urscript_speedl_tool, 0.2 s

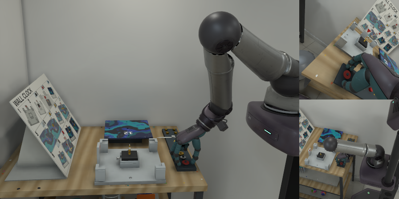R 147 485 877, 0 100 0, -99 0 -11, 37, tips 15 21 125, 24 73 125, 6 73 125, -10 40 66, -21 39 60. Base. Camera 1352, 1 28 96, 100 -4 0

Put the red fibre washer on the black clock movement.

speedl(in_tool([0.000, 0.000, 0.000, 0.00, 0.00, 0.00]), a=5)
rq_move(182)
set_thumb([0.000, 0.030, -0.002])
set_index([0.000, -0.055, 0.000])
set_middle([0.000, -0.056, 0.000])
set_ring([0.000, 0.000, 0.000])
set_little([0.000, 0.000, 0.000])
set_base([0.000, 0.000, 0.00])
